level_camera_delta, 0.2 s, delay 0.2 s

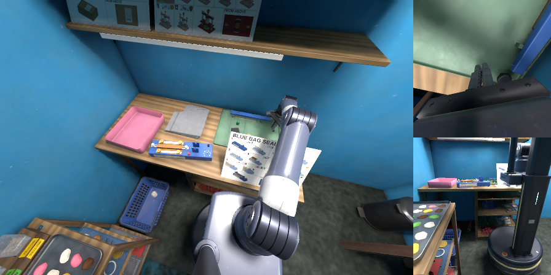R 466 761 604, 0 100 1, -35 0 94, 5. Base. Head 14 56. Camera 1605, 0 83 56, 100 0 0

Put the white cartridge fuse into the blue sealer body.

R381485485500483500501 B500500500
